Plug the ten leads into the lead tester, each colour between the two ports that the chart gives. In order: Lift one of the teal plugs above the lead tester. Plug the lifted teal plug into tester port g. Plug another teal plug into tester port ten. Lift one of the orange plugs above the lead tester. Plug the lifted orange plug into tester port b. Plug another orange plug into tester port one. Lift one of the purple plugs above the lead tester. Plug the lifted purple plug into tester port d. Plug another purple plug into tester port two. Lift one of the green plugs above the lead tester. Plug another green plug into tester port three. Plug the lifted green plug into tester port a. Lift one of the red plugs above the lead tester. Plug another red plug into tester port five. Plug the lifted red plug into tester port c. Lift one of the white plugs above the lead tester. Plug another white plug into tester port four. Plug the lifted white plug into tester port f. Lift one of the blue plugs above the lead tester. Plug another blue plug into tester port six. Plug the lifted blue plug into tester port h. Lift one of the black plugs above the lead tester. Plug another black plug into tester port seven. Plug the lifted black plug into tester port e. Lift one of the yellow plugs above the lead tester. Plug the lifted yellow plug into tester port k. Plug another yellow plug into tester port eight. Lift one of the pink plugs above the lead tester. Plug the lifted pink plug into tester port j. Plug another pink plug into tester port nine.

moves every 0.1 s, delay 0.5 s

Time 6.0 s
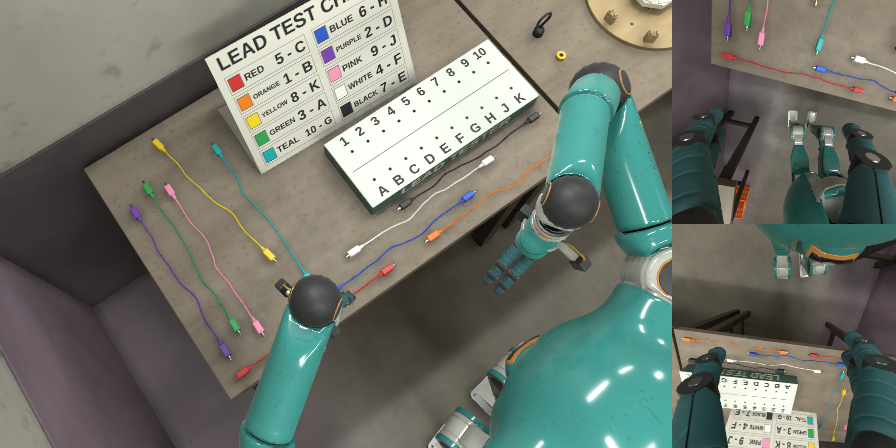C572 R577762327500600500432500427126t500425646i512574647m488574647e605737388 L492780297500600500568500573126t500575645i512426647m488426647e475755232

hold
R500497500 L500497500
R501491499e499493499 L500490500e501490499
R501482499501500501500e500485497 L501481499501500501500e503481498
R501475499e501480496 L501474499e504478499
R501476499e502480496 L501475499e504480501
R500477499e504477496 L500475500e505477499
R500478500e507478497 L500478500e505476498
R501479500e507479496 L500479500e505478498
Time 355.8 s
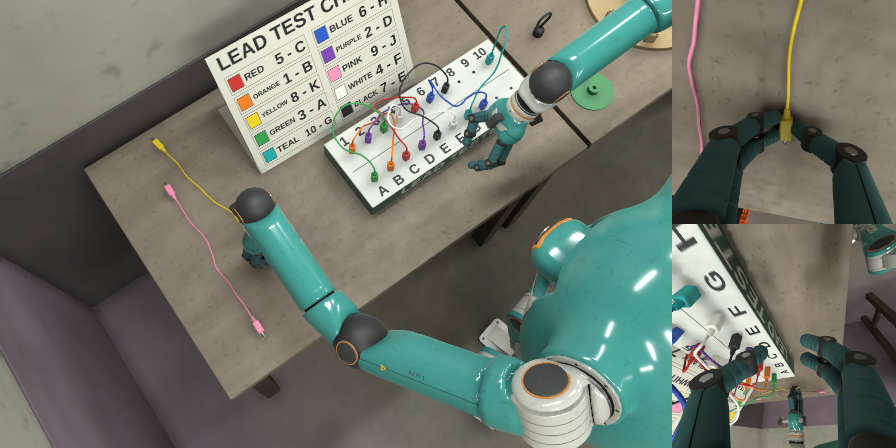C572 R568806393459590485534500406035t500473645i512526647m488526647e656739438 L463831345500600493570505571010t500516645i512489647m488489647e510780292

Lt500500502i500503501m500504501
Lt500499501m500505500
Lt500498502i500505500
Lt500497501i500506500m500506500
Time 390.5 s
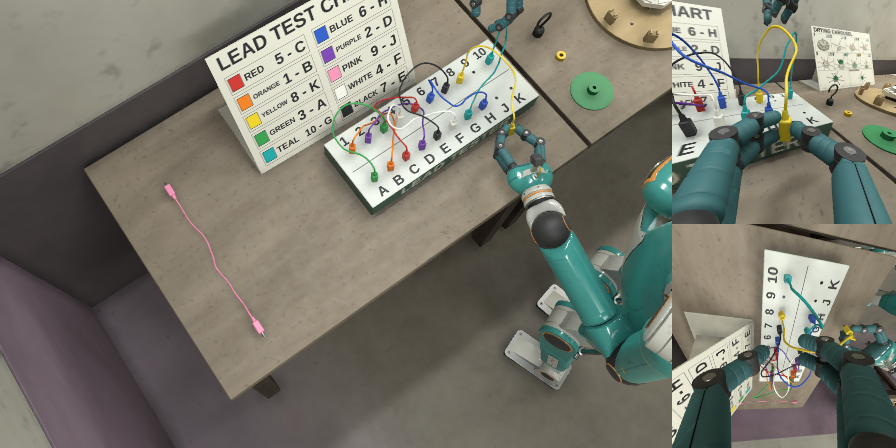C572 R572777453485595473574493433031t500475646i512523647m488524647e654732453 L590810406479516597598500521009t500514645i512489647m488489647e642823290

R523500510498503503500 L504499506501498500500t500491496i500510495m500507497e501500502
R517500507 L504500505e490502496
Le481503490
Le477502489
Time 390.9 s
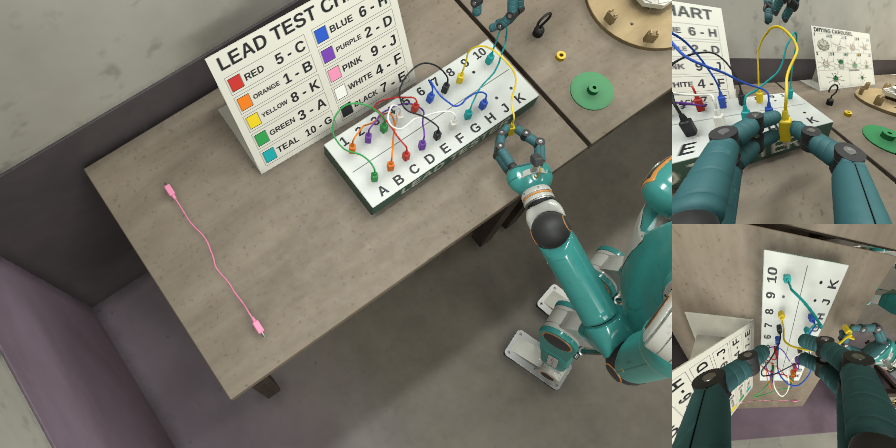C572 R573777453484595473573493432031t500475646i512523647m488524647e655732454 L589810406479516597598500521009t500514645i512489647m488489647e642823290

R500500500 Le477501490
R513502506499502502500 L505500509500498501500
R528504512499504504500 L511500519501496502500e517499518
R525503511499503504500 L511500517e510499513
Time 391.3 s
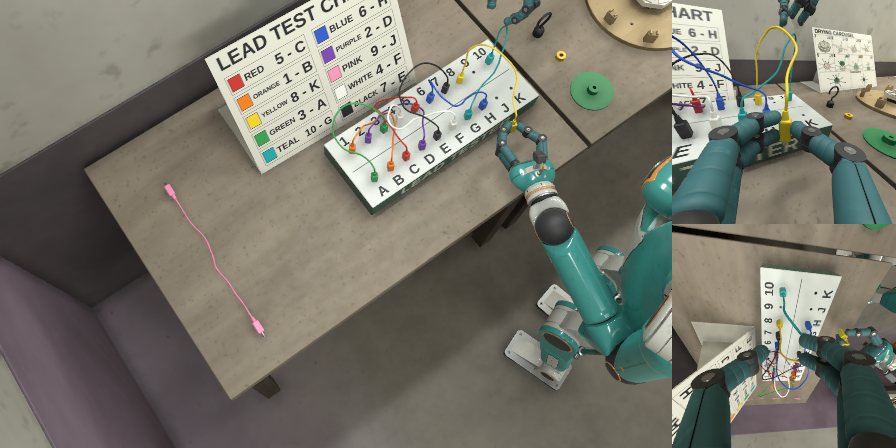C572 R581777457480594472571494430033t500474646i512524647m488524647e665733460 L591810408478515596597500523009t500515645i512489646m488489646e641823290

R511501505 L505500507e493500501
Le482501494
R498501499 Le479501493
R507505501499501500500t500499500i500501500m500501500 L504499506501498500500e492501501
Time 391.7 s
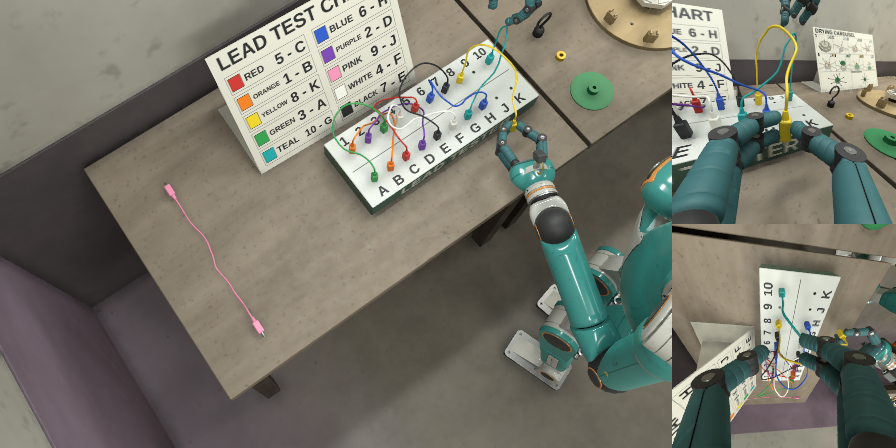C572 R582777457479594472570494429033t500474646i512524647m488524647e668734461 L591810409476515596597500524009t500515645i512489646m488489646e635824288

R522511503498503502500 L511498517501496501500
R525512503499503503500 L512498519501497502500
R514506502 L507499510500498501500e506499509
Le491501499
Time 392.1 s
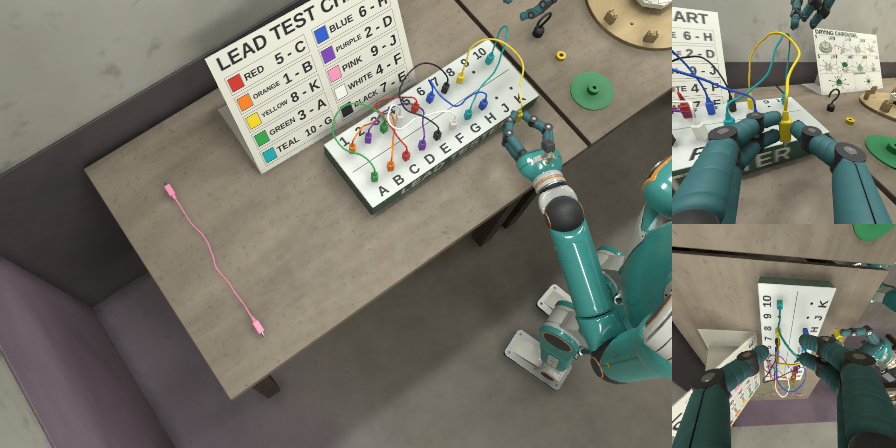C572 R589777461475593472569496427033t500474646i512524647m488524647e677734464 L594810413474514596597501526009t500515645i512489646m488489646e634824290

R504503499499500501500 L499502503500499500500
R519512499498502502500 L502503515501497501500e506499514
R527515501499503503500 L505502520501497501500e508498519
R517510500 L505501513501498501500e497499510
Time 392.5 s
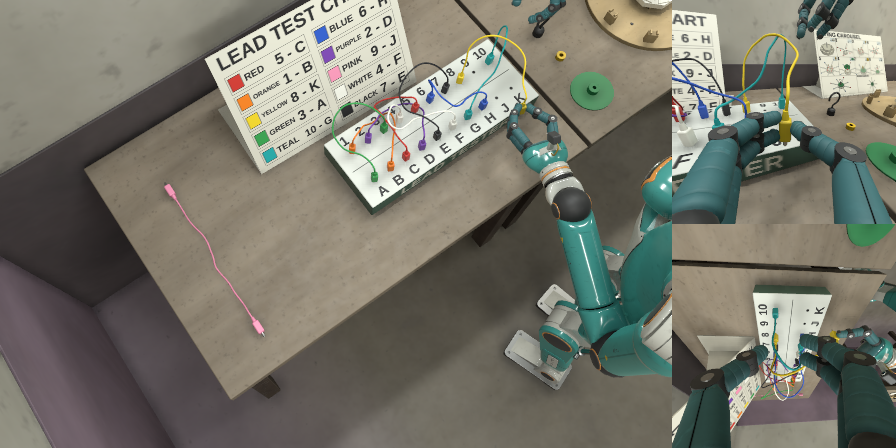C572 R596781462472592471566497425034t500474646i512525647m488525647e685736467 L597809418470512595595502530009t500515645i512489646m488489646e636824295

Le486501500
R498499499 Le480501496
R501502500499500500500t500499500i500501500m500501500 L499501501e481501499
R514510499499502502500 L501501513500498501500i500509497e496499512
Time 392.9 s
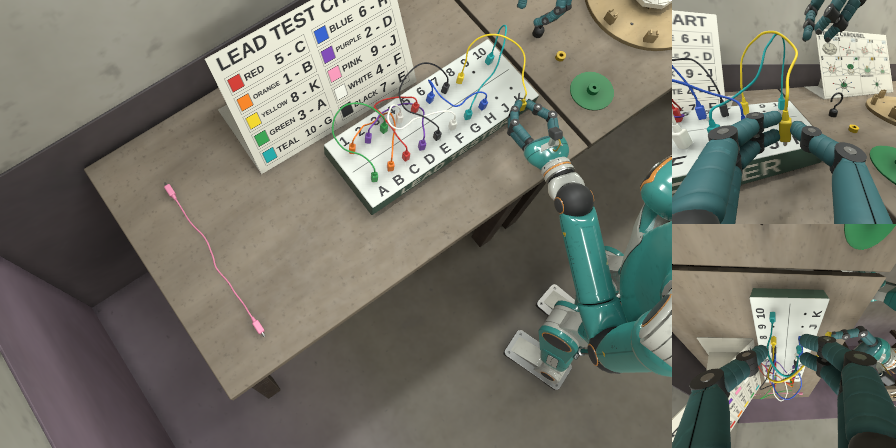C572 R598783461470591471566497425034t500474646i512525647m488525647e691738468 L597810420468512594595503532009t500515645i512489646m488489646e635824297

R525522497499503503500 L501504523501496501500e512497523
R527527494498503504500 L500504525501497501500e511495525
R523531491498503503500 L498507520500498501500e503496519
R518527491499502502500 L495506515e497497514
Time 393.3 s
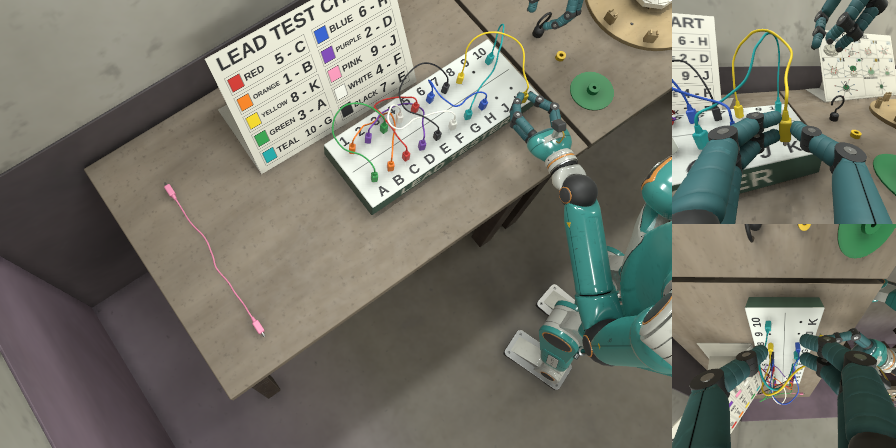C572 R604786461468590471564498423035t500474646i512525647m488525647e696738468 L598810425466510593594503534009t500515645i512489646m488489646e631824299

R514522494499501501500 L495506510500499500500e494498509
R509514497499501501500 L497503507
R506509498500501501500 L499503504
R503504499 L499501502
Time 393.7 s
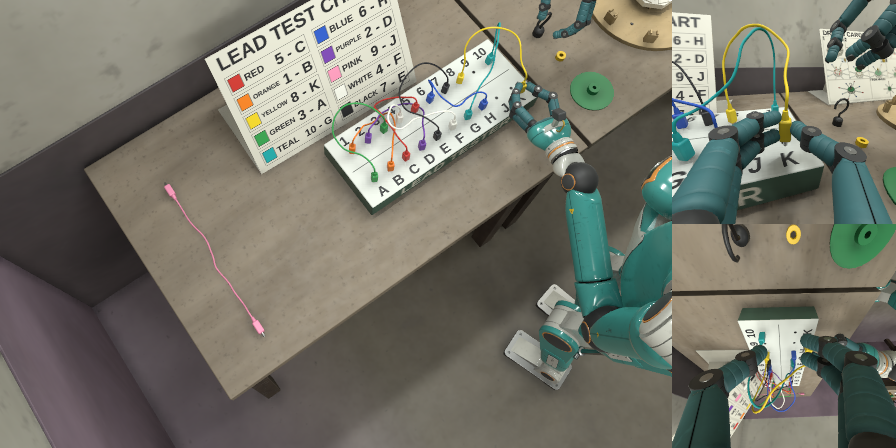C572 R610792460464589471562499421036t500473646i512526647m488526647e707740468 L598811431462509592593504537009t500515645i512489646m488489646e632823307

hold
hold
hold
L499501499
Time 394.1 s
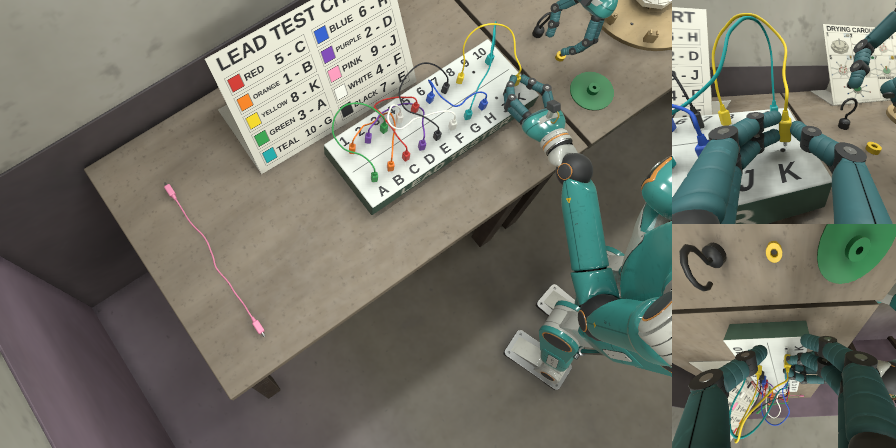C572 R618803457461587470560499420036t500473646i512526647m488526647e715742467 L596814437461509592592505539009t500515645i512489646m488489646e631822311

L498503498
L499504498
L500504499
hold
L500501500
